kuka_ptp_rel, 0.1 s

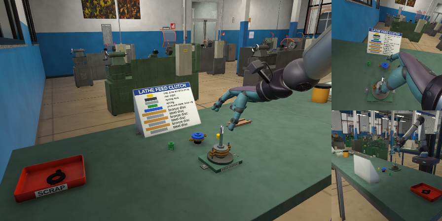R joints 71 11 44 128 102 24 -94, 492 -89 163, 35 40 -85, 91 -35 21, 96, tips 15 -10 124, 24 103 125, 6 105 126, -10 40 66, -22 39 59. Torso joints 680. Base. Camera 73 385 395, 80 -50 -32, -54 -84 -3

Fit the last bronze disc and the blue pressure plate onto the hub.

PTP_REL {A1 -2.09, A2 1.04, A3 -0.02, A4 -2.47, A5 -6.96, A6 -3.53, A7 6.61}
GRIP(73.2)
SET_index({index_x -0.1, index_y -1.4, index_z -0.2})
